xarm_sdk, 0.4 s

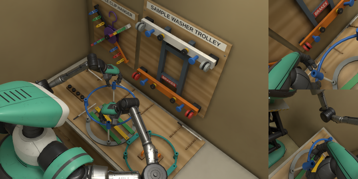R 370 -50 1036, 1 -1 -100, -26 97 -1, 35, tips 15 21 124, 24 72 125, 6 72 125, -10 40 64, -22 40 58. L 569 121 1035, 1 -2 -100, -97 25 -1, 35, tips 15 -22 125, 24 -72 125, 7 -72 125, -10 -41 63, -22 -40 58. Base. Camera -187 -659 2204, 51 43 -75, 69 -73 6
right.set_servo_cartesian([370.1, -50.4, 1036.2, -179.3, 0.1, -165.1])
right.set_gripper_position(314)
right.move_thumb(14.5, 21.3, 124.3)
right.move_index(23.9, 71.7, 125.5)
right.move_middle(6.5, 71.7, 125.4)
right.move_ring(-9.8, 40.2, 64.4)
right.move_little(-22.0, 39.9, 57.9)
left.set_servo_cartesian([568.8, 121.5, 1034.9, -179.4, -0.7, -104.6])
left.set_gripper_position(311)
left.move_thumb(15.4, -21.5, 124.7)
left.move_index(24.1, -71.6, 125.3)
left.move_middle(6.7, -71.7, 125.5)
left.move_ring(-10.4, -41.1, 63.3)
left.move_little(-22.0, -39.6, 57.9)
base.move(0.0, 0.0, 0.0)

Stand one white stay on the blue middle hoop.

right.set_servo_cartesian([372.7, -53.2, 1057.0, -179.3, 0.1, -166.1])
right.set_gripper_position(313)
right.move_thumb(14.7, 21.3, 124.3)
right.move_index(23.8, 72.4, 125.3)
right.move_middle(6.7, 71.9, 125.4)
right.move_ring(-9.8, 39.9, 65.7)
right.move_little(-21.8, 39.8, 58.2)
left.set_servo_cartesian([568.3, 121.4, 1049.9, -179.4, -0.7, -104.6])
left.set_gripper_position(312)
left.move_thumb(15.5, -22.0, 124.7)
left.move_index(24.2, -71.4, 125.3)
left.move_middle(6.7, -71.8, 125.5)
left.move_ring(-10.4, -41.1, 65.3)
left.move_little(-20.9, -39.5, 59.4)
base.move(0.1, 0.0, 0.0)
